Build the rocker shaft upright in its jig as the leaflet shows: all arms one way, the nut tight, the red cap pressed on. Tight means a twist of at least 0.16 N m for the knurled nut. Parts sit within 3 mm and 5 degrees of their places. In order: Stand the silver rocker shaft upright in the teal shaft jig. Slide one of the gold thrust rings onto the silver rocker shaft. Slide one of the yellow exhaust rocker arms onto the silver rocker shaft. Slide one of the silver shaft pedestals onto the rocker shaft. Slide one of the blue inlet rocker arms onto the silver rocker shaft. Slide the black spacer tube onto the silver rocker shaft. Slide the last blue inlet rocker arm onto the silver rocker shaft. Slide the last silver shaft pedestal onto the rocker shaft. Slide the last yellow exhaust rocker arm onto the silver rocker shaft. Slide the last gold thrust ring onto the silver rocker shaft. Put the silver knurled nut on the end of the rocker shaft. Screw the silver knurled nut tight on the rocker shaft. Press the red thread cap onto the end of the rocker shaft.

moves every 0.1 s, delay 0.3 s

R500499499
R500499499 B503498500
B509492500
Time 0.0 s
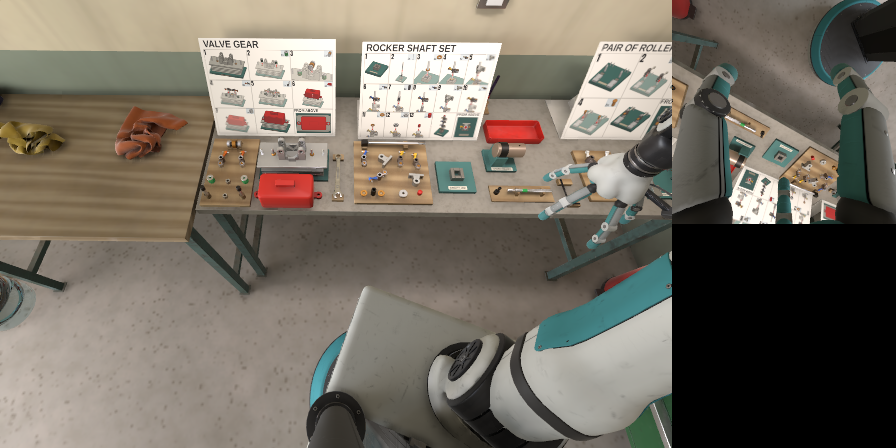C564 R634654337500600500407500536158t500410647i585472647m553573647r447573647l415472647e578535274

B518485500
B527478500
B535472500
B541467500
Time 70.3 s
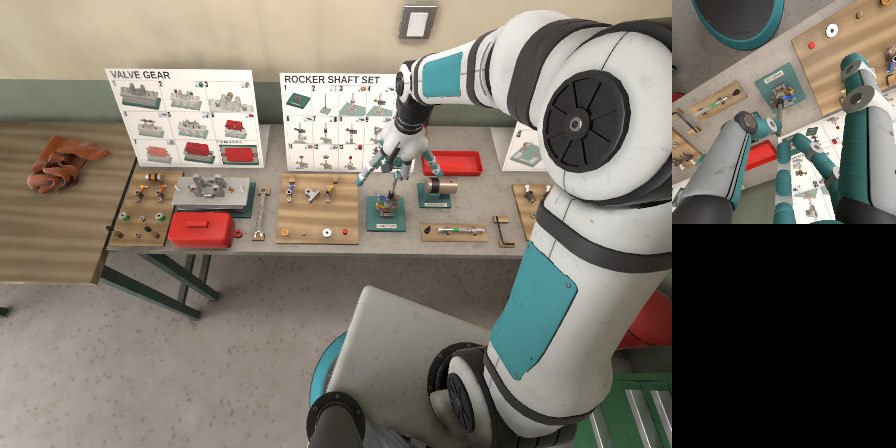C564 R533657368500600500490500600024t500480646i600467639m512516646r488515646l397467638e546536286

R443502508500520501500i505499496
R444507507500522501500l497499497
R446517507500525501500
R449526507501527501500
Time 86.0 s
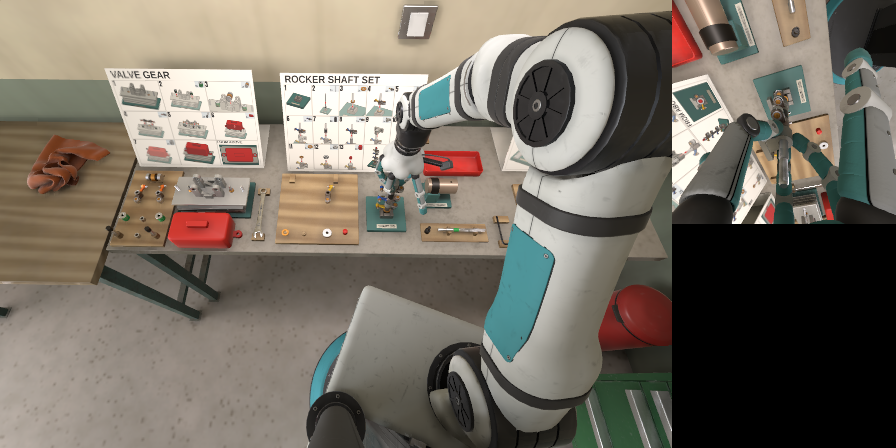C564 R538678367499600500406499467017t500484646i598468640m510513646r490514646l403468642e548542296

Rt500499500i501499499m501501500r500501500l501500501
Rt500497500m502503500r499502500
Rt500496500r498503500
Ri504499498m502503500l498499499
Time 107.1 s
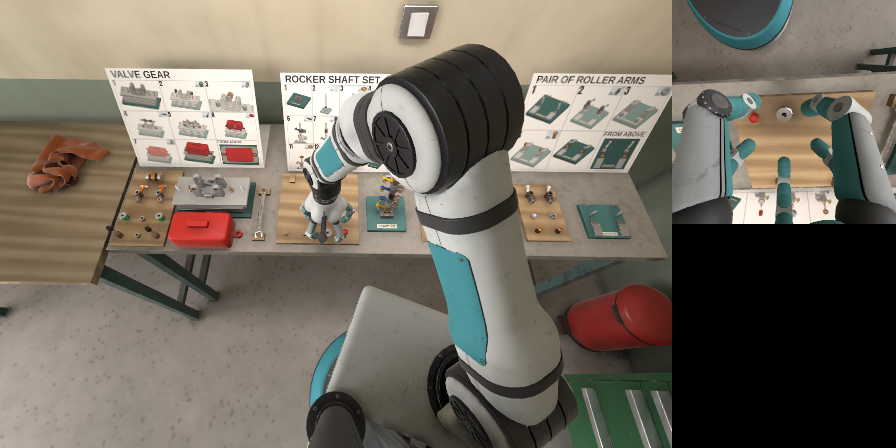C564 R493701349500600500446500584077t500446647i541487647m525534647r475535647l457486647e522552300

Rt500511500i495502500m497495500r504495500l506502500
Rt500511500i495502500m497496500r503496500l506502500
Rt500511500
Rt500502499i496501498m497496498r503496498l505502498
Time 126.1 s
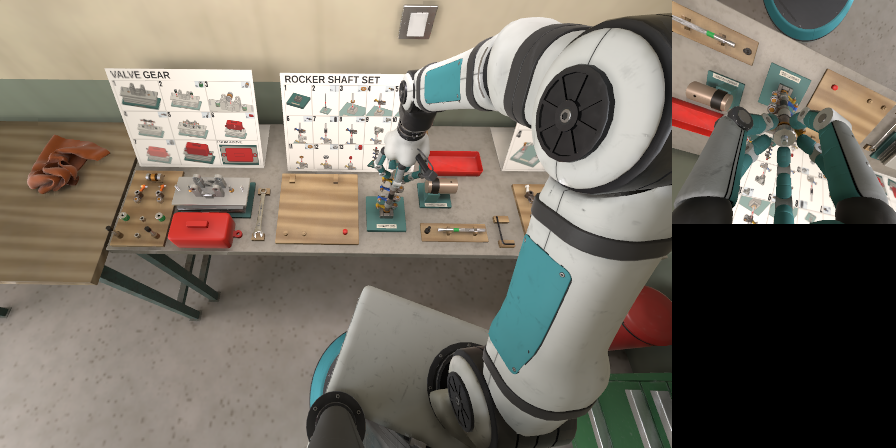C564 R538665367500600499410500544034t500475647i524492646m515520646r485520647l476492646e548538289

R500499499501450500500
R500499498501449500500
R501499498500449500500
R501499499500449500500
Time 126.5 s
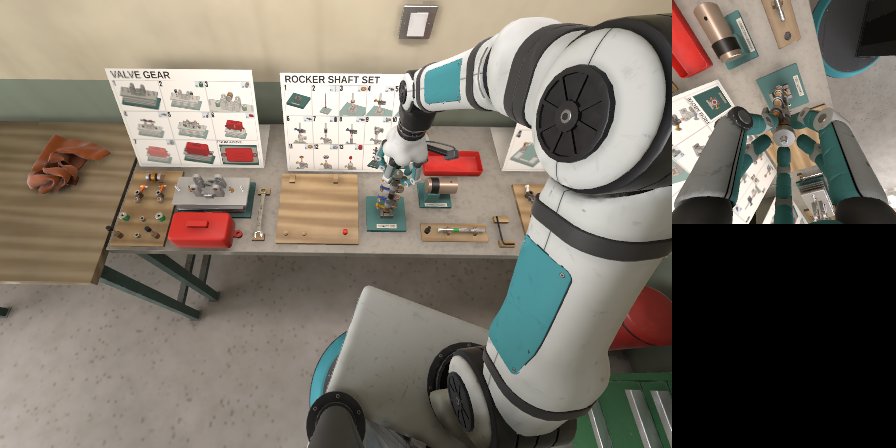C564 R538665367500600500409500459034t500475647i524492646m515520646r485520647l476492646e548538289

R501499499500450501500
R500499499500463501500
R501499499501484500500
hold
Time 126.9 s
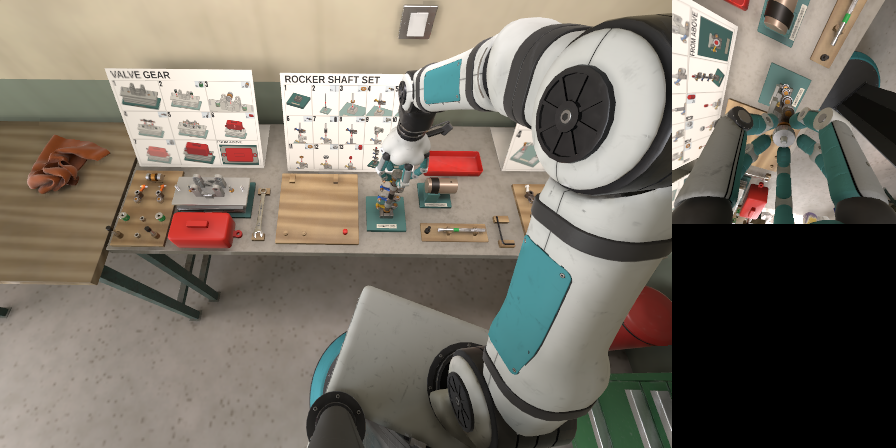C564 R538665367500600500465500406034t500475647i524492646m515520646r485520647l476492646e548538289

R500499498500500500500r501500500
Rt500504500i497501500m498498500r503497500l503501500
Rt500505500i496501500m497497500r503496500l504502500
Rt500505500m497497500r503495500l504502500
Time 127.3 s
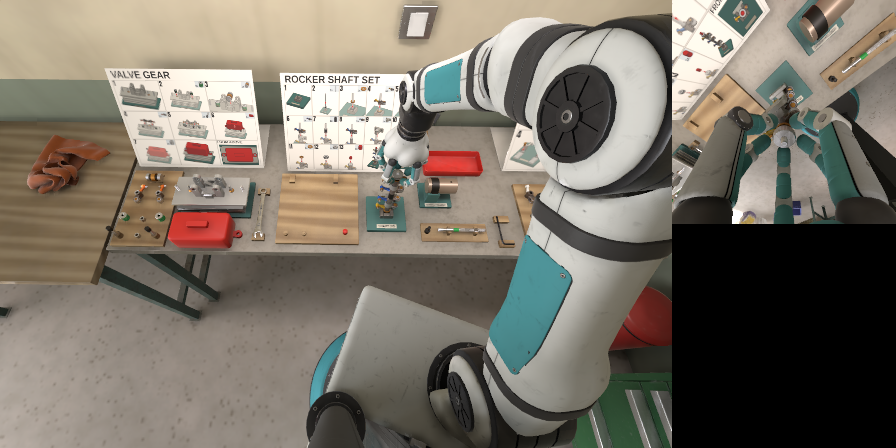C564 R538665367500600500488500401034t500475647i524492646m515520646r485520647l476492646e548538289

Rt500505500i496502500m497496500r503495500l505502500
Rt500505500i496502500m497496500r503495500l505501500
Rt500500499i496502500m501500500r501499499l505501500
R501499499500514500500t500499499i500500499m501500499l505501500
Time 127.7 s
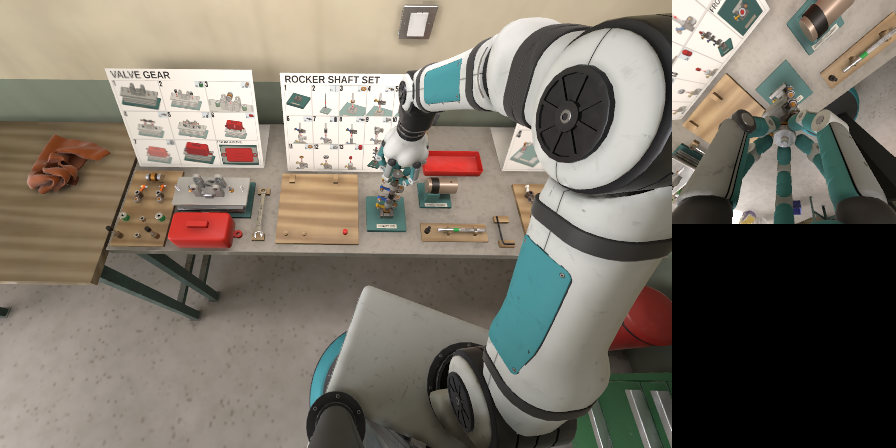C564 R538665367500600500488500401025t500480647i520493646m512517647r488516647l480494647e548538289

R501499499500535500500t500505498i496501498m497495498r504495497l504501498
R501499498500547500500i495502497m495494497r504493497l504501497
R501499498500550500500l504501497
R501499499500551500500t500505498
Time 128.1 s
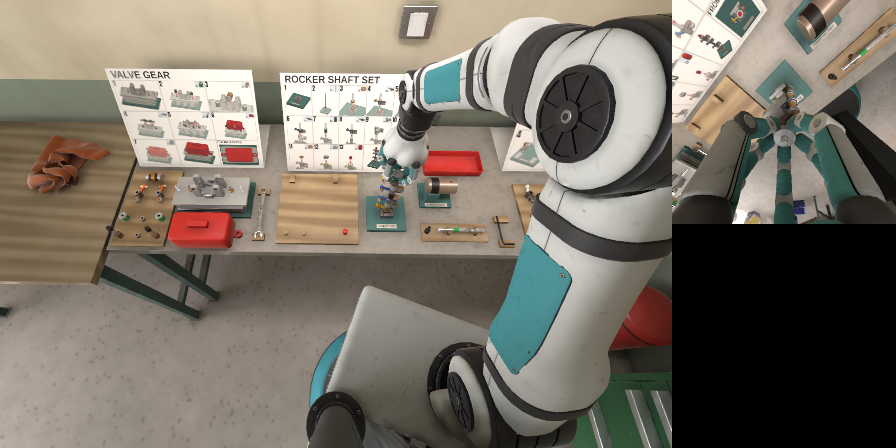C564 R538665367500600500472500404025t500480647i519493647m513517647r489516647l483495648e548538289

R500499499500552500500m497495498
R500499498500551500500
R501499498499551500500
R501499499499551500500
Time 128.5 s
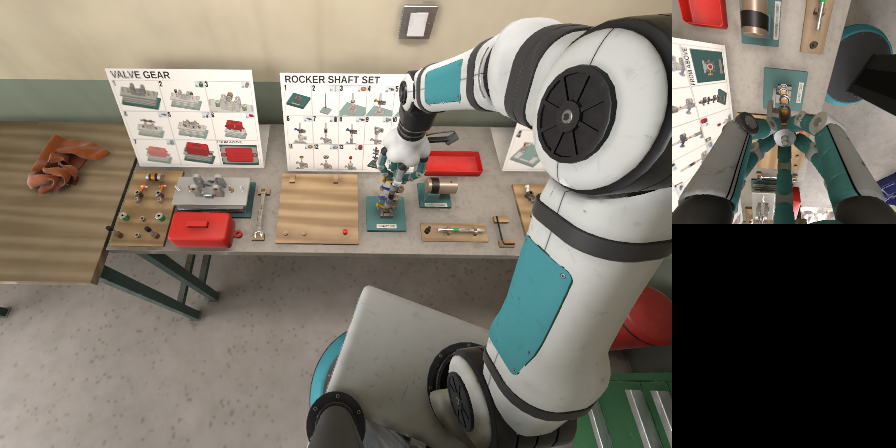C564 R538665367499600500413500451022t500481647i519493647m512516647r490515647l483495647e548538289

R500499499500551500500
R500499498500551500500
R501499498500551500500
R501499499500552500500
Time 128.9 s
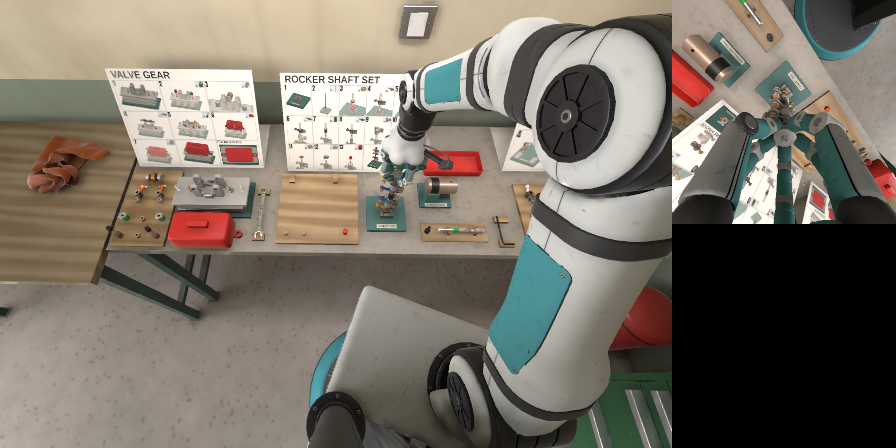C564 R538665367500600500402500518022t500481647i519493647m512516647r490515647l483495647e548538289

R501499499500552500500
R500499499500551500500
R500499499500551500500
R500499498500551500500
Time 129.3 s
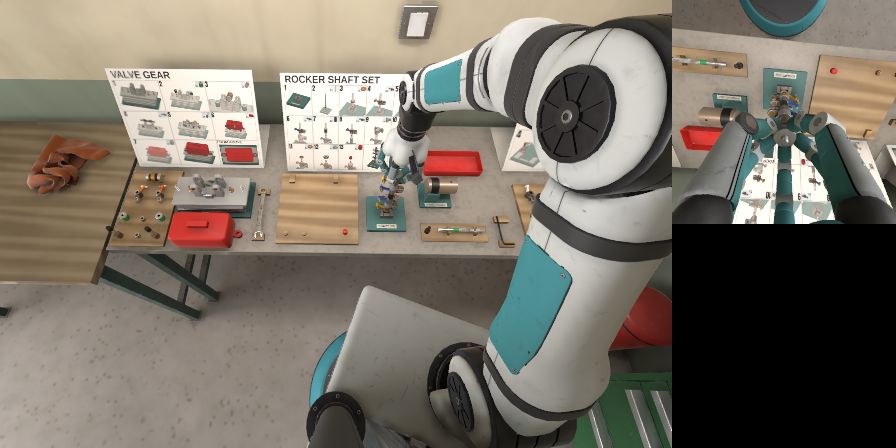C564 R538665367500600500443500582022t500481647i519493647m512516647r490515647l483495647e548538289

R501499498500551500500
R501499499500551500500
R501499499500551500500
R500499499500551500500
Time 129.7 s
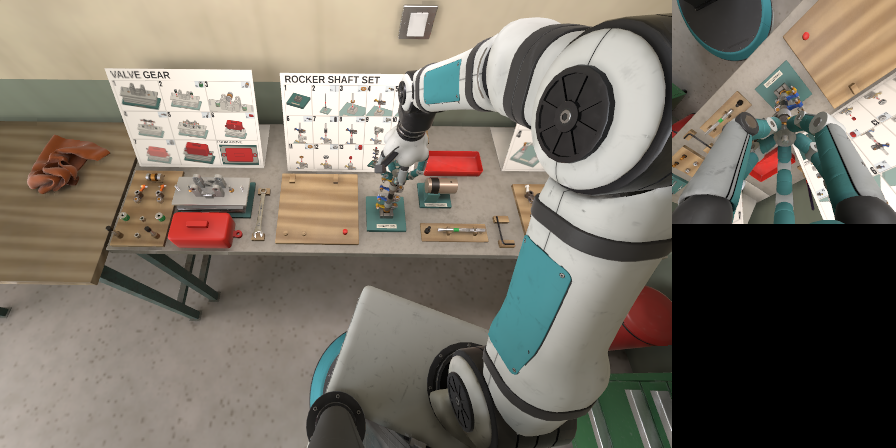C564 R538665367500600500518500598022t500481647i519493647m512516647r490515647l483495647e548538289

R500499498500551500500
R501499498500551500500
R501499499500552500500t500506497m497494496r503493496l503501498
R501499499500552500500
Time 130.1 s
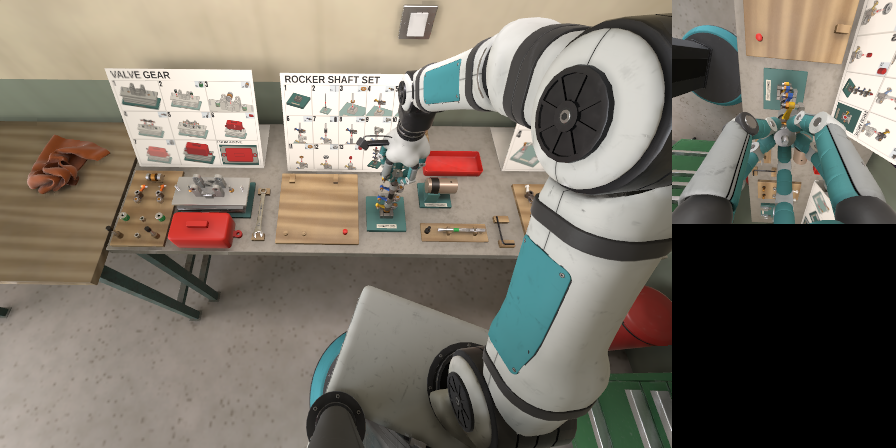C564 R538666367500600500588500548022t500481647i519493647m512516647r490515647l483495647e548538289

R500499499500551500500
R500499498500551500500
R501499498500551500500
R501499499500551500500
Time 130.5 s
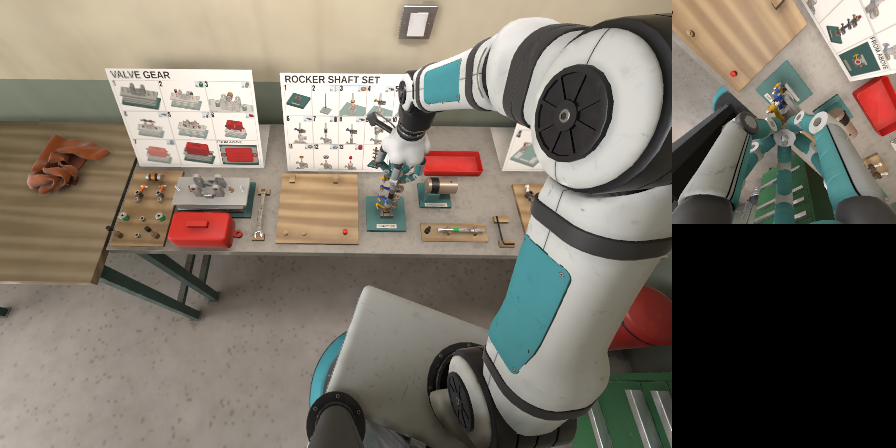C564 R538666367500600499598500481022t500481647i519493647m512516647r490515647l483494646e548538289

R501499499500545500500
R501499499500525499500
hold
hold
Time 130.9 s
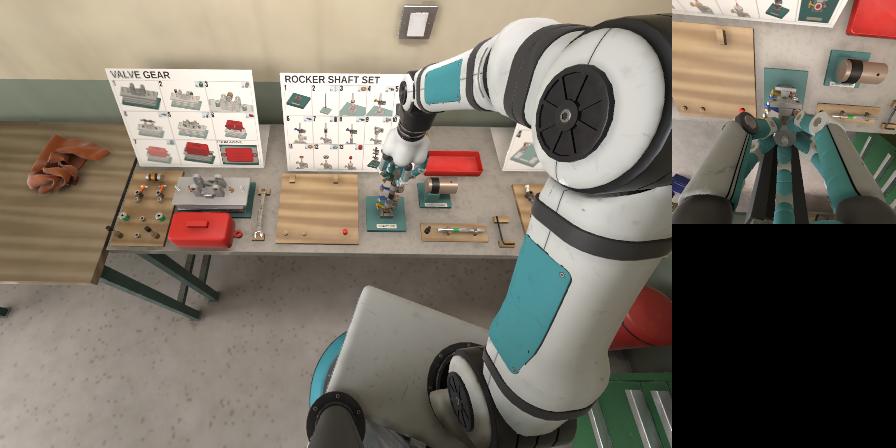C564 R538666367499600500556500417022t500481647i519493646m512516646r490515647l483495646e548538289

R500499498500498500500t500505498i496502499m497495498l503501499
R500499498500493500500t500502499i498501499m499498499r501497499l501500499
R501499499500476501500t500499500i500500499m501500500r500501500l499500500
R501499499500458501500i501500500m501500500r500501500
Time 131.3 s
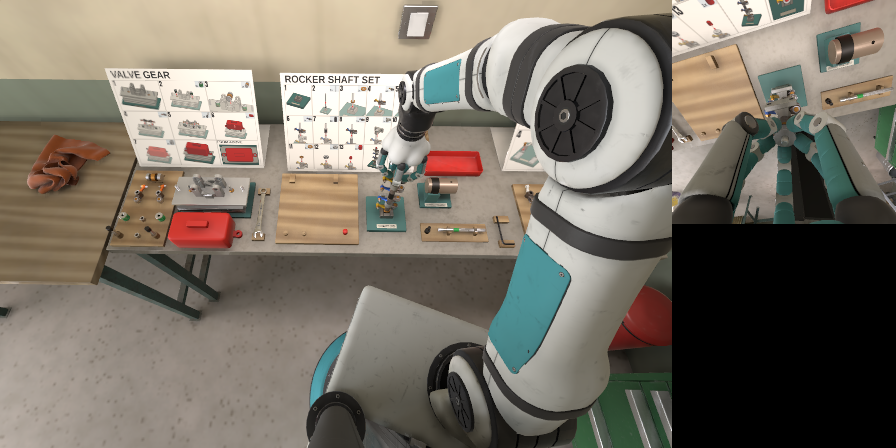C564 R538666367500600500536500407022t500481647i519493646m512516646r490515647l483495646e548538289

R501499499501450500500t500499500i501499500m501500500r500501500
R501499498501449500500t500499500i501499500m501500500r500501500l499500500
R500499498500449500500t500498500i502499500m501502500r499502500l498500500
R500499499500449500500t500495500i505498500m503504500r497505500l495499500
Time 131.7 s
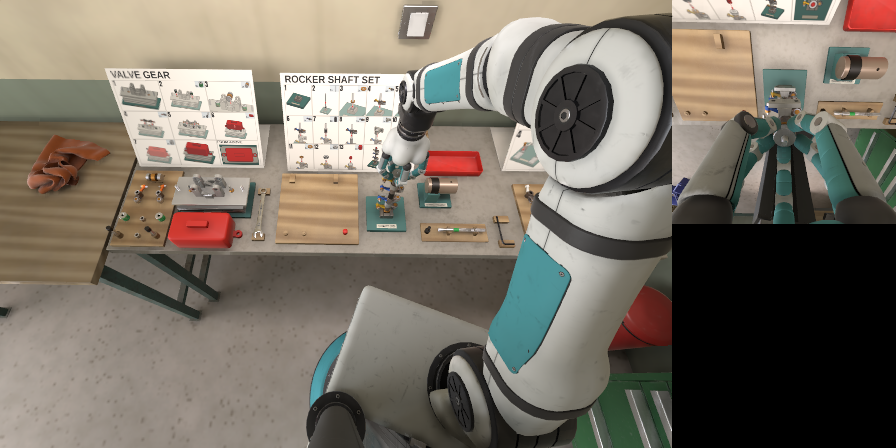C564 R538666367499600499574500433025t500480647i520494647m512517647r489516647l481493647e548538289

R501499499500449501500i504499500m502503500r497504499
R501499499500450501500t500497499i502500500
R501499499501450500500r499501500
R501499498501449500500
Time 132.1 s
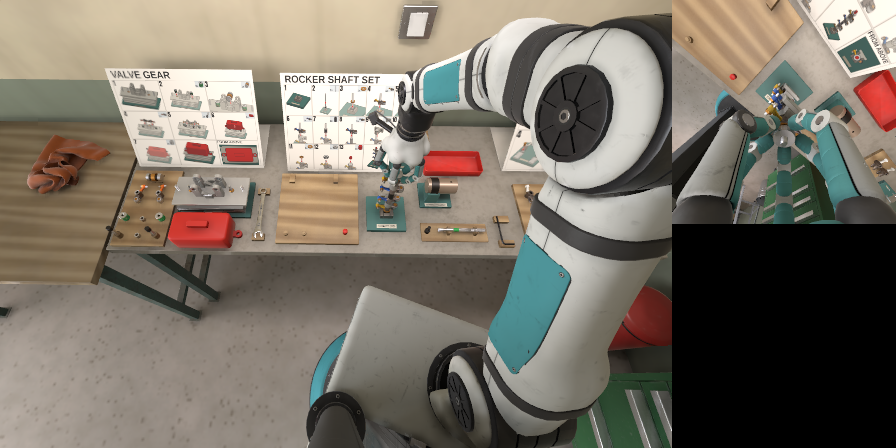C564 R538666367500600500600500495029t500478647i522493647m513518647r488518647l480493646e548538289

R500499498500449500500
R500499499500449500500
R501499499500449500500
R501499499500449500500
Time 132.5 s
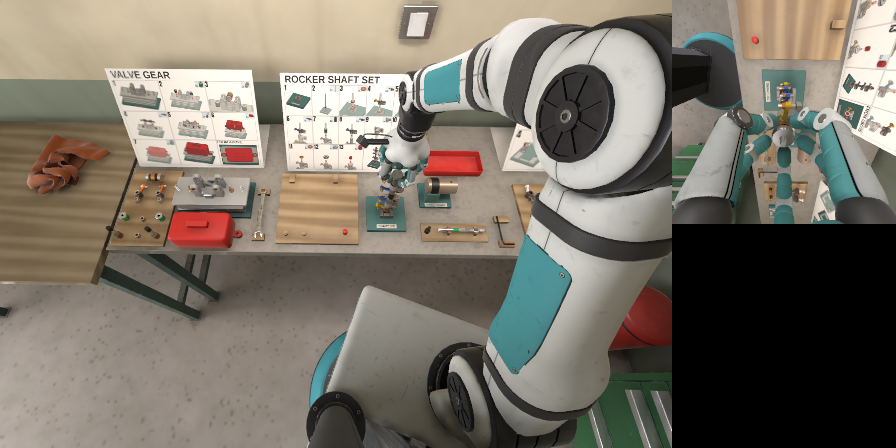C564 R538666367500600500568500574035t500475646i524492647m515520647r485521647l476493647e548538289

R501499498500450501500
R500499498500450501500
R500499499501449500500
R501499499501449500500
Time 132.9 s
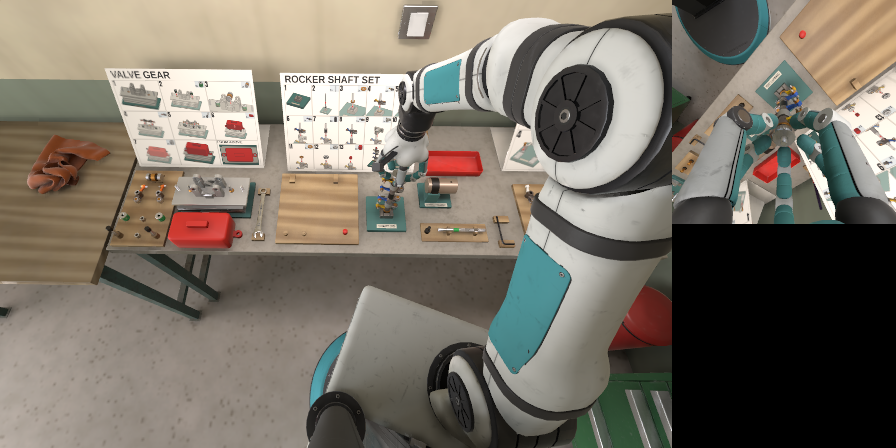C564 R538666367500600500496500600034t500475646i524492647m515520647r485521647l476493647e548538289

R501499498500449500500
R501499498500449500500
R500499499501449500500
R500499499501449500500
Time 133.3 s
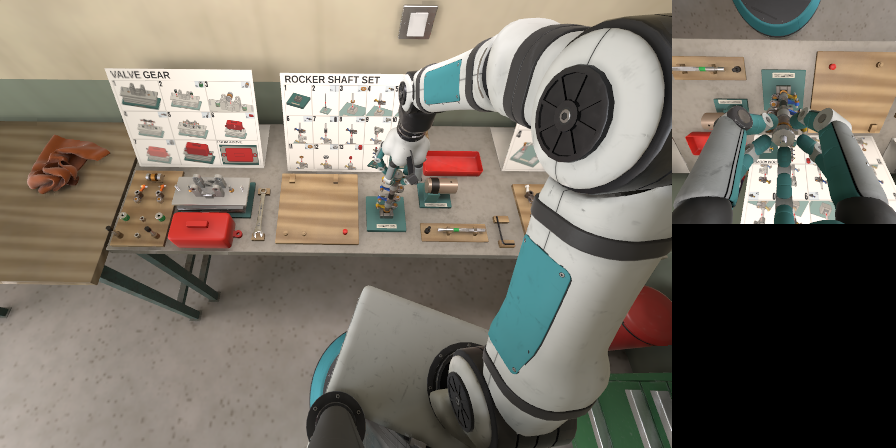C564 R538666367499600500427500568034t500475646i524492647m515520647r485521647l476493647e548538289

R501499499500449500500
R501499499500450500500
R501499498500450500500
R500499498501449500500
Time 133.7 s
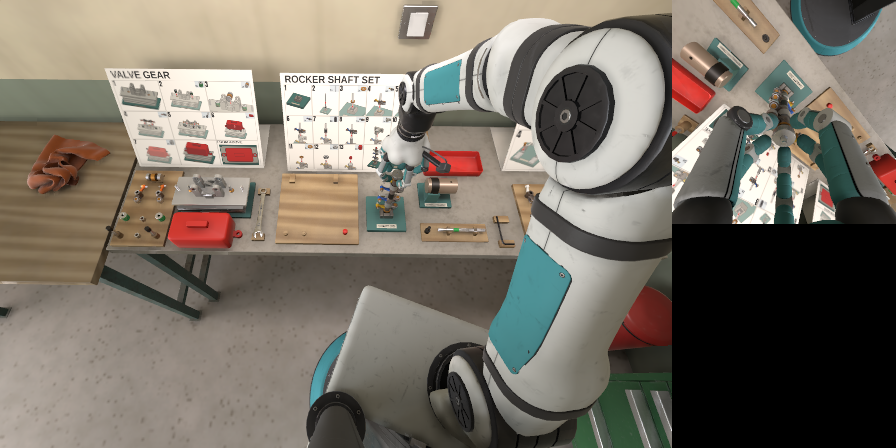C564 R538666367500600500400500496034t500475646i524492647m515520647r485521647l476493647e548538289

R500498499501449501500
R501498499500449500500
R501499499500450500500
R500500498500463500500
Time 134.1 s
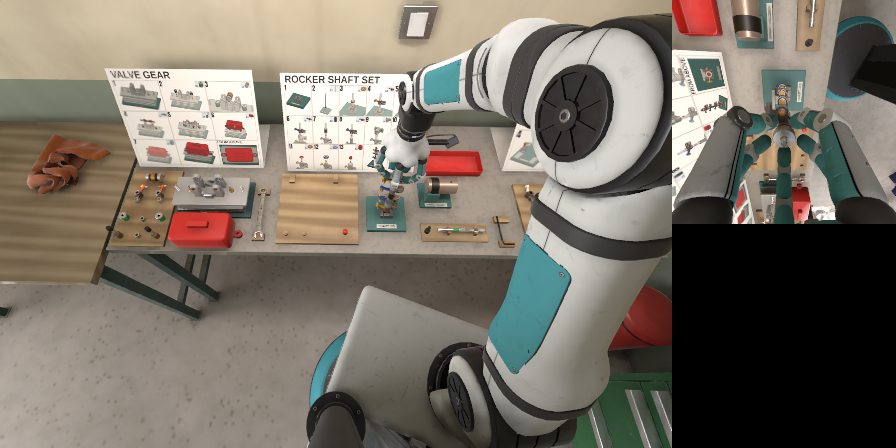C564 R538666367500600500432500427034t500475646i524492647m515520647r485521647l476493647e548538289

R501499498500484500500
hold
Rm499499500r500499500
R500499499501500500500t500503500i496501500m497497500r503496500l504501500
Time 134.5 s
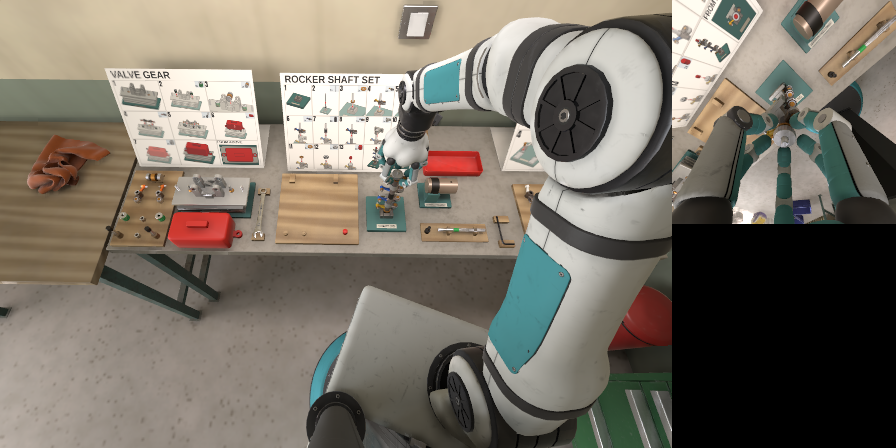C564 R538666367500600499485499401034t500475646i524492647m515520647r485521647l476493647e548538289

Rt500504500i495501500m497496500r503495500l505501500
Rm497495500r503495500
Rt500504501i495502500m497495500r504495500l505501500
Rt500504501i495502500m497495500r504495500l505502500
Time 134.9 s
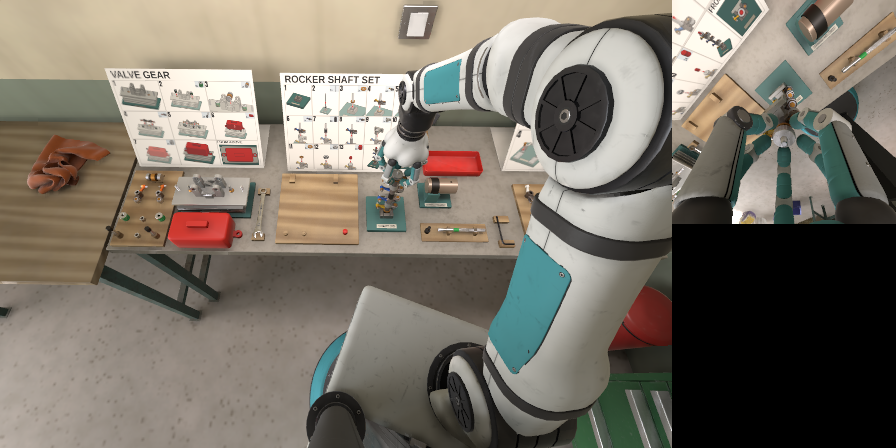C564 R538666367500600500488500401031t500476646i522493647m513519647r486519647l478493647e548538289

Rt500503500i495502500m499499499r504495499l501500500
R501500498500514500500t500503497i495501497m496495496r503495496l505502497
R501500499500535500500t500503497i495502496m496494496r503495496
R501500499500547500500
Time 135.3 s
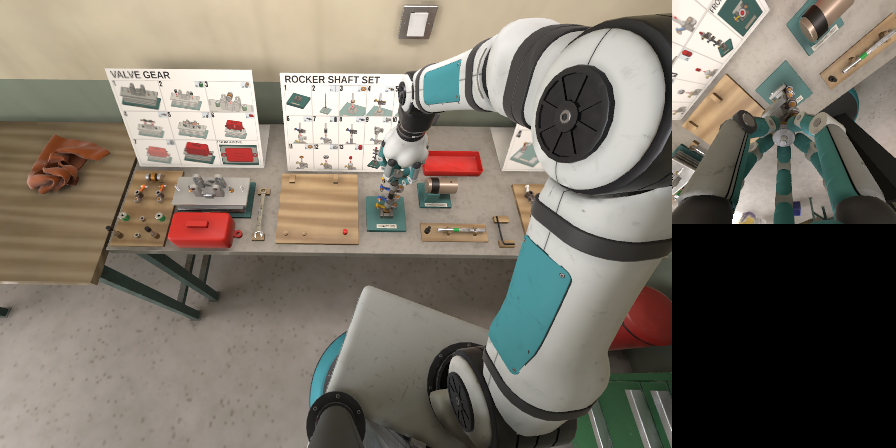C564 R538665367500600500488500401023t500480648i519494648m512516648r489515648l482494648e548538289

R501499499500551500500m496496498
R500499498500551500500
R500499498500551500500
R501499499500551500500
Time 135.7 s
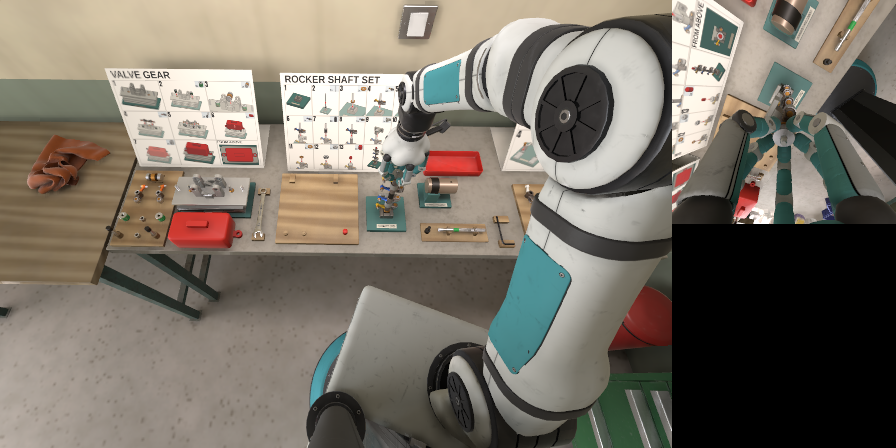C564 R538666367500600500447500415022t500480646i518493647m511515647r490515647l482494647e548538289

R501499499500551500500
R501499499500551500500
R500499498500551500500
R500499498500552500500
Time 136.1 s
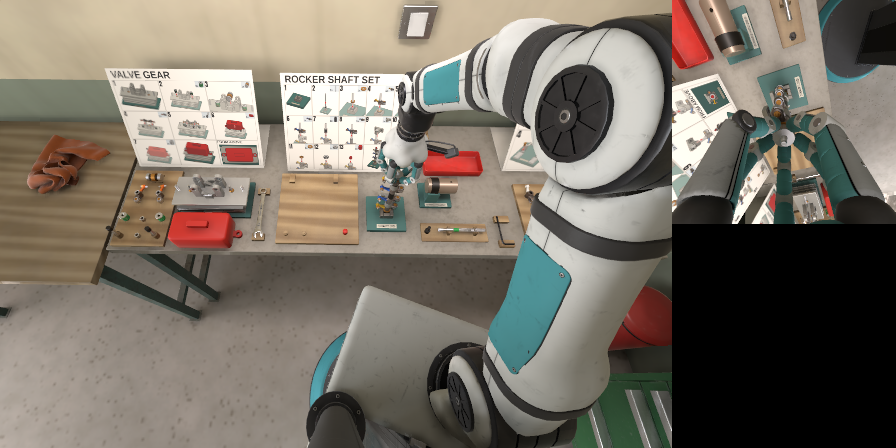C564 R538666367500600500401500488022t500480646i518494646m511515647r490515647l482494647e548538289

R501499499500552500500
R501499499500551500500
R501499499500551500500
R501499498500551500500
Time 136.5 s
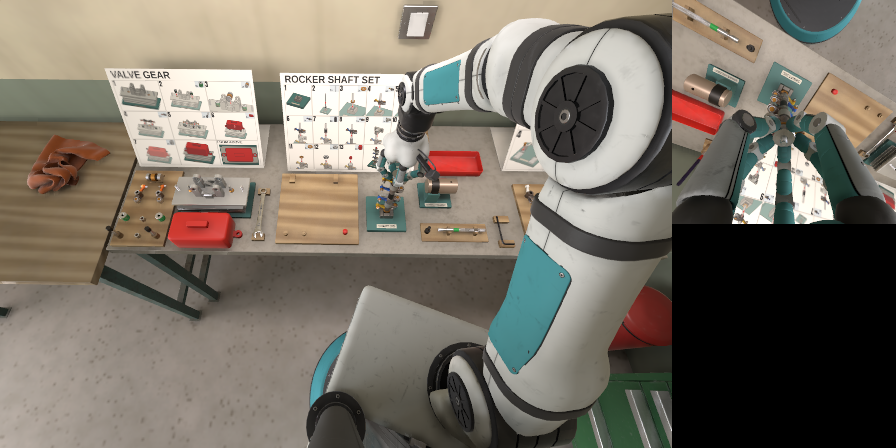C564 R538666367500600500422500562022t500480646i518494646m511515647r490515647l482494647e548538289

R501499498500551501500
R500499498500551501500
R500499499500551500500i496503498m497495497r501495498l505500498
R500499499500551500500
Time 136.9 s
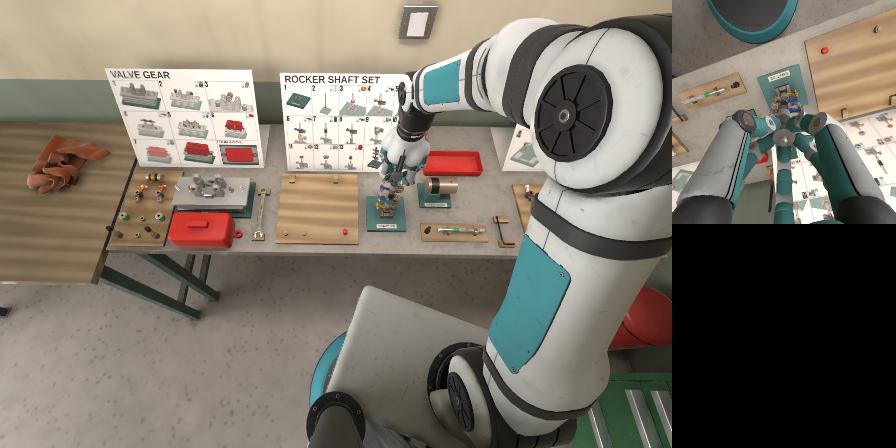C564 R538666367500600500489500599022t500480646i518494646m511515647r490515647l482494647e548538289

R501499499500551500500
R501499498500551500500
R501499498500551500500
R500499499500552500500
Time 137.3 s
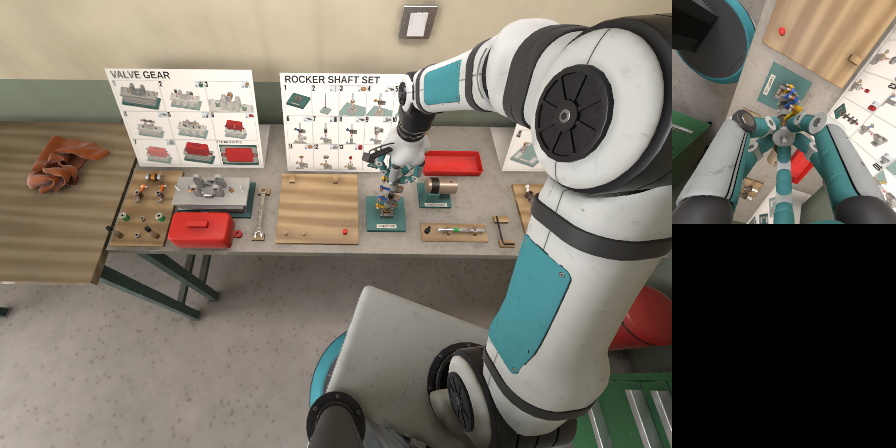C564 R538666367499600500562500578022t500479646i518494646m511515647r489514647l482493647e548538289

R500499499500552500500
R500499499500551500500
R501499499500551500500r502495498l504502498
R501499499500551500500
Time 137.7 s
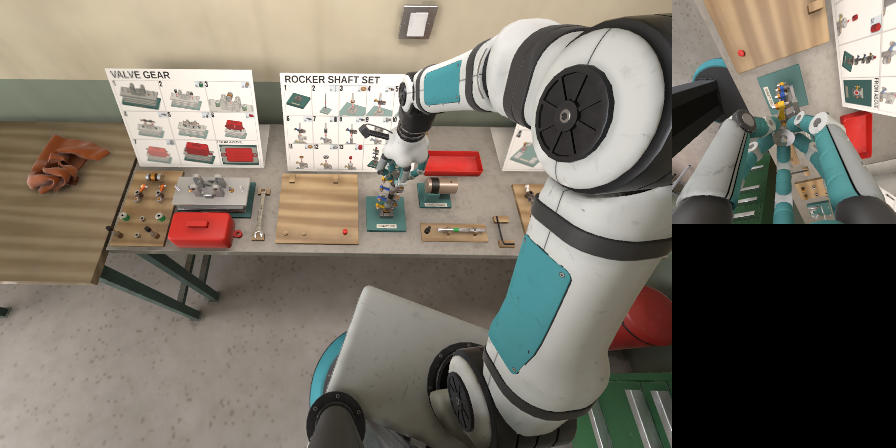C564 R538666367500600500599500510022t500479646i518494646m511515647r489514647l482493647e548538289

R501499498500551500500
R500499498500551500500
R500499499500545500500
R500499499500525500500
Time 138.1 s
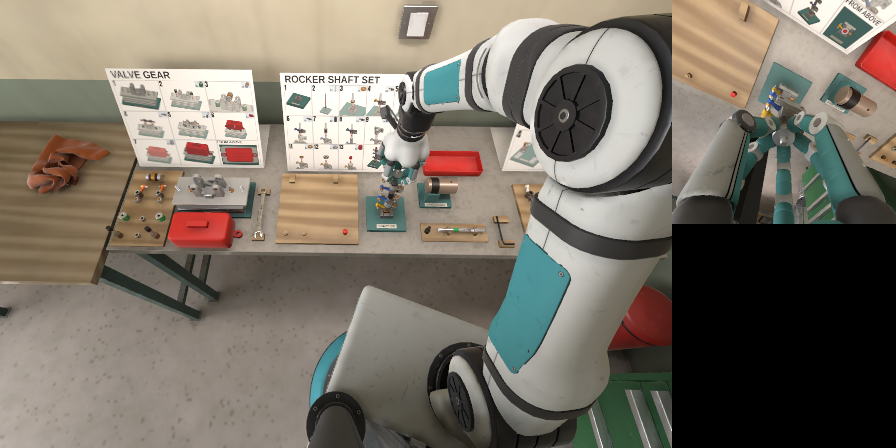C564 R538666367500600500578500437022t500479646i518494646m511515647r489514647l482494647e548538289

hold
R501499498500501500500
hold
hold
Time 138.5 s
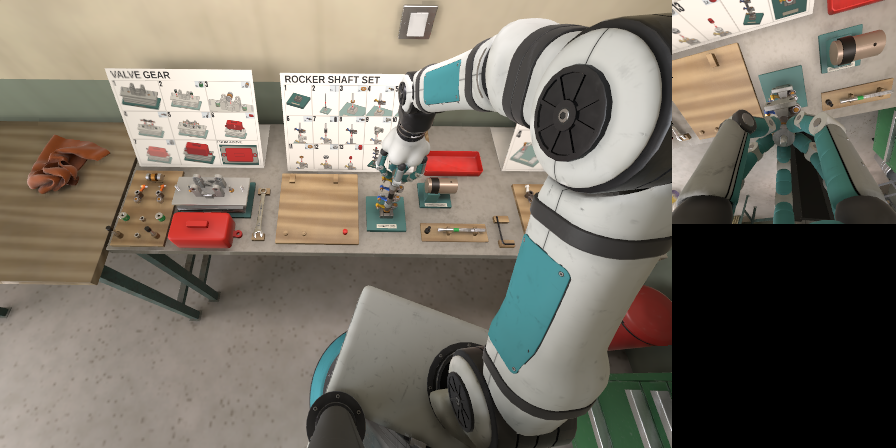C564 R538666367500600500537500407022t500479646i518494646m511515647r489514647l482494647e548538289

hold
R501499499500498500500t500502499i497501498m499497498r502497498l503501498
R500499499500493500500t500501500i499500500m500499500r500499500l501500500
R500499499501475500500t500499500i501500500m500501500r500501500l499500500
R501499499501457500500r499501500
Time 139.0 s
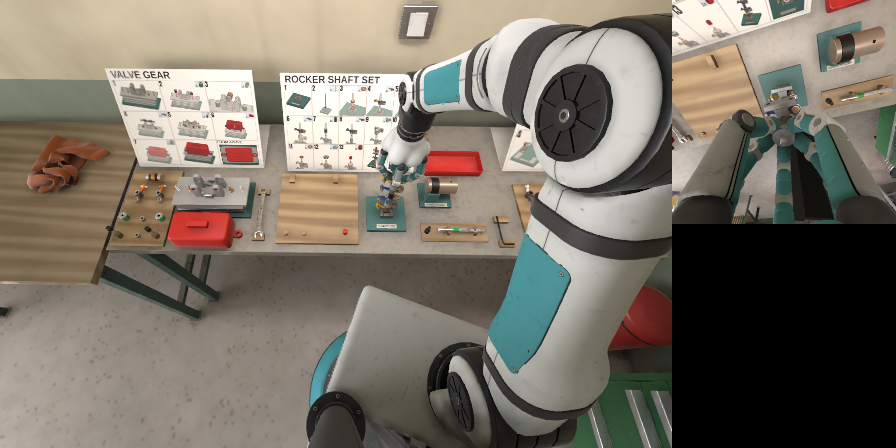C564 R538666367500600500536500407022t500479646i518494646m511515647r489514647l482494647e548538289

R501499498500450500500t500499500i501499500m501500500l499500500
R500499499500449501500t500498500i501499500m501500500r499501500l499500500
R500499499500449501500t500496500i503498500m503503500r498503500l496499500
R501499499501449500500t500497500r498504500
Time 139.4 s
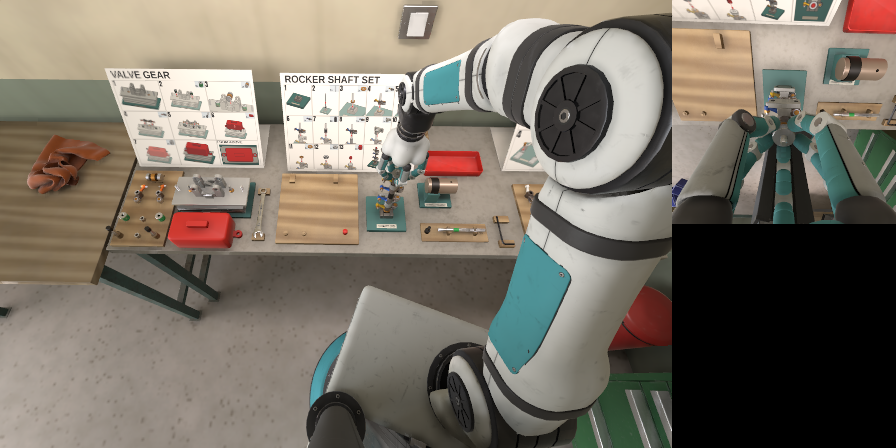C564 R538666367500600500574500433025t500478646i520494647m511517647r488515647l481493647e548538289

R501499498501449500500t500499500r499503500
R501499498500449500500m502502500r498503500
R501499499500449500500m501501500
R500499499500449500500i501500500
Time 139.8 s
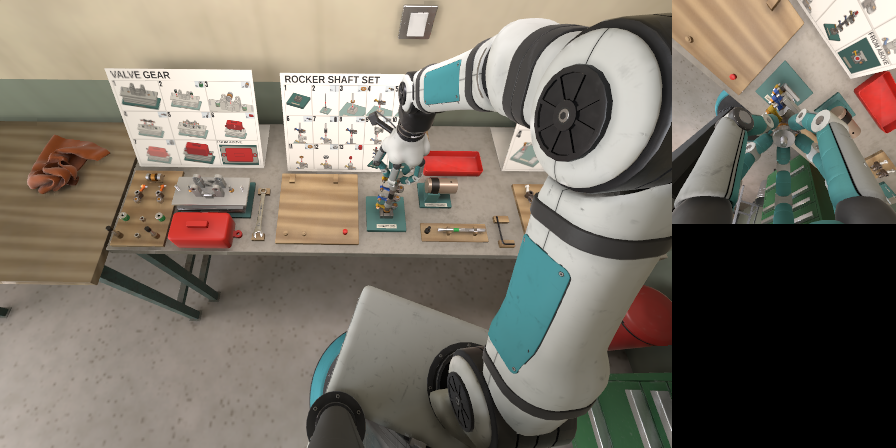C564 R538666367500600500600500496030t500475647i522493647m513518647r487517647l478492647e548538289

R500499499500449500500t500499500
R501499499500449501500
R501499498500449501500r500500499
R501499498501448500500
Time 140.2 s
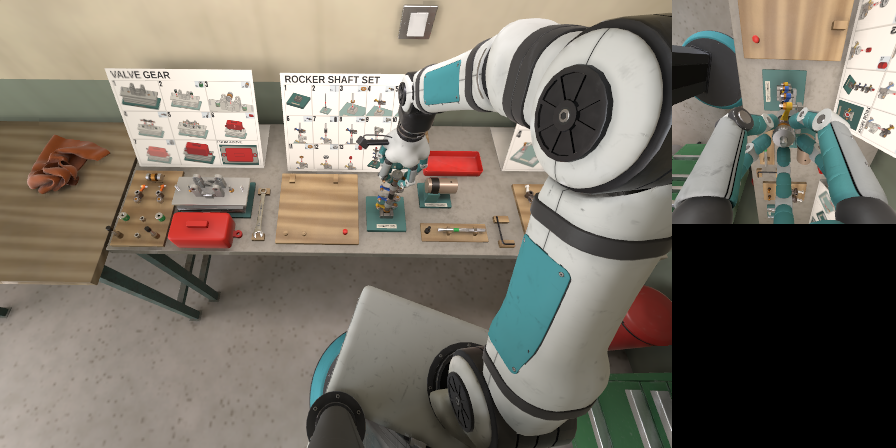C564 R538666367500600500574500568034t500476647i523492647m515520647r485520647l477492647e548538289

R500499499501448500500
R500499499500449500500
R501499499500456500500
R501499498500475500500
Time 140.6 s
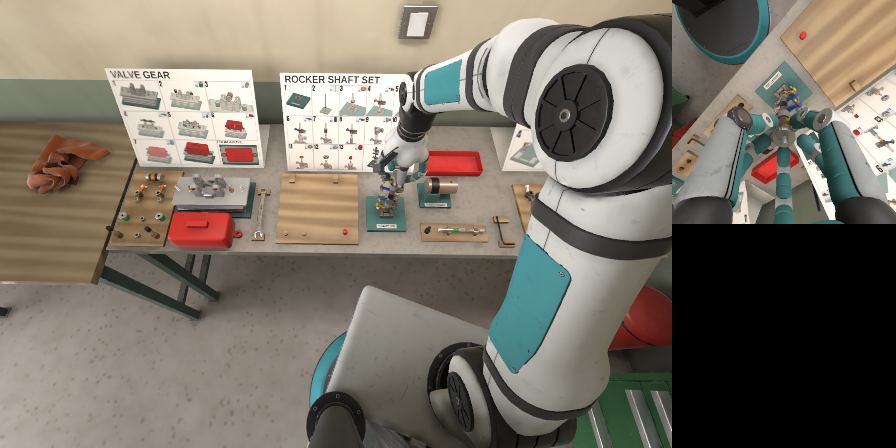C564 R538666367499600500503500600034t500475647i524492647m515520647r485520647l477492647e548538289

hold
hold
Rt500502500i497501499m498498499r501499500l503502499
Rt500505500i495502499m496495499r503497500l505502499
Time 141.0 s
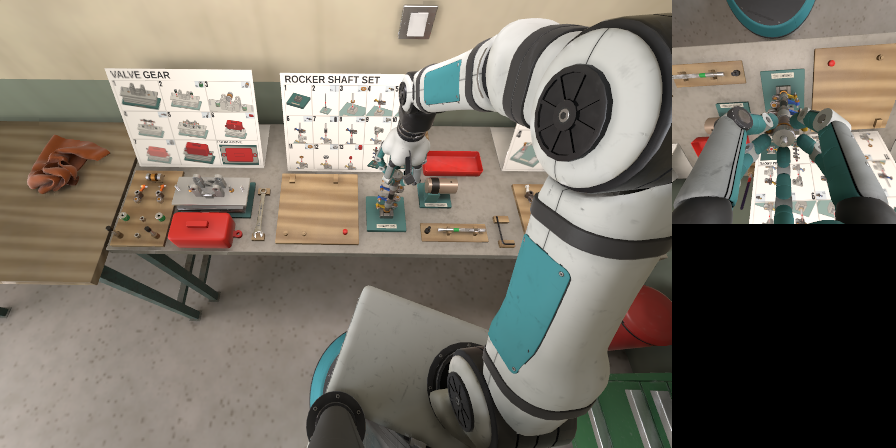C564 R538666367499600500446500584034t500475647i524492647m515520647r485520646l477492647e548538289

Ri495502500m496496500l505502500
Rt500505500i496501500m497496500r503497500l504502500
Rt500505500i496501500m497496500r503496500l504502500
Rt500503500i495501500m500500499l500500499
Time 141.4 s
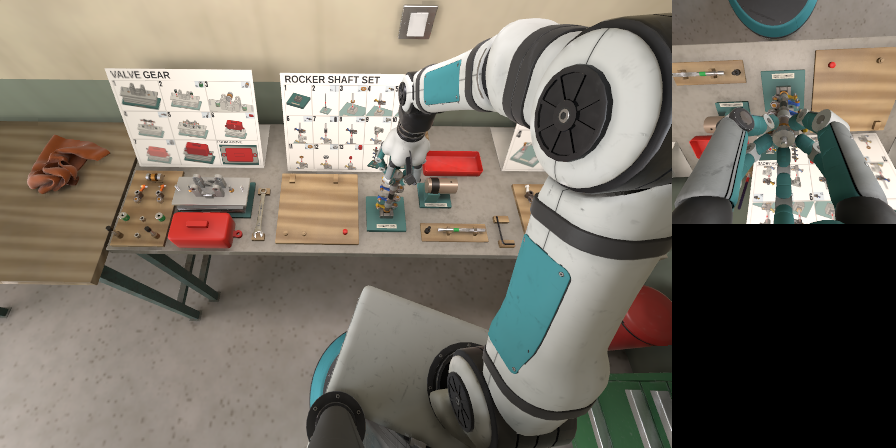C564 R538666367500600500445500584029t500478647i521493646m513517646r486519646l480493646e548538289

R501499499500506500500t500500499i495502500m500500499r503496500
R501499499500525500500t500504498i496501498m496495497r502497498l505502498
R500500499500543500500m495493497r502496497l507502498
R500500499500550500500t500505498i497502497m496494498
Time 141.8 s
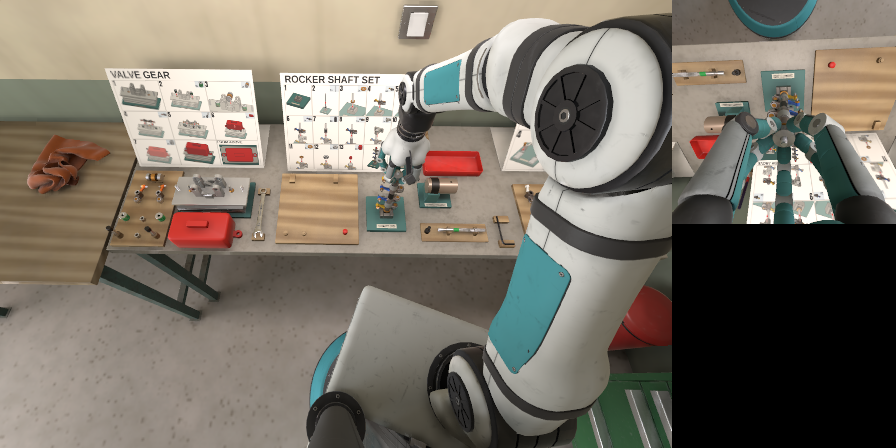C564 R538666367500600500446500584024t500481647i518494647m512517647r488516647l481494647e548538289

R501499499500551500500l505501498
R501499498500551500500m496496498r501495498
R501500498500550500500i496503498
R501499499500550500500
